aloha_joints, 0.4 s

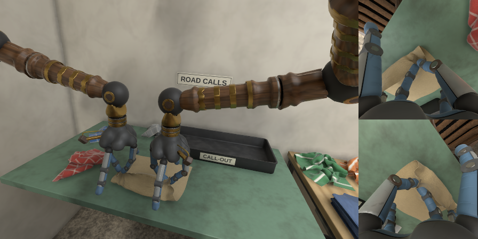R joints 37 66 -120 118 54 -78 2, 442 -50 61, -1 0 -100, -1 100 0, 0, tips 0 -11 175, 116 0 176, -1 8 173, -115 0 177. L joints 49 68 -124 122 52 -76 -5, 445 137 60, 0 0 -100, 0 100 0, 0, tips 0 9 180, 123 0 175, 0 -10 180, -124 0 174. Torso joints 479. Base. Camera -42 -196 485, 90 22 -36, 26 -96 6
[0.853, 1.193, -2.170, 2.136, 0.908, -1.326, -0.085, 0.00, 0.000, 0.009, 0.180, 0.123, 0.000, 0.175, 0.000, -0.010, 0.180, -0.124, 0.000, 0.174, 0.644, 1.145, -2.096, 2.068, 0.937, -1.361, 0.031, 0.00, 0.000, -0.011, 0.175, 0.116, 0.000, 0.176, -0.001, 0.008, 0.173, -0.115, 0.000, 0.177, 0.479, 0.000, 0.000, 0.000]

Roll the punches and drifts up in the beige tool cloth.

[0.847, 1.183, -2.175, 2.099, 0.901, -1.307, -0.104, 0.00, 0.000, -0.007, 0.171, 0.128, 0.000, 0.171, 0.000, 0.011, 0.167, -0.129, 0.000, 0.171, 0.641, 1.135, -2.101, 2.032, 0.930, -1.341, 0.010, 0.00, 0.000, -0.007, 0.173, 0.116, 0.000, 0.177, 0.000, 0.001, 0.169, -0.115, 0.000, 0.177, 0.479, 0.000, 0.000, 0.000]
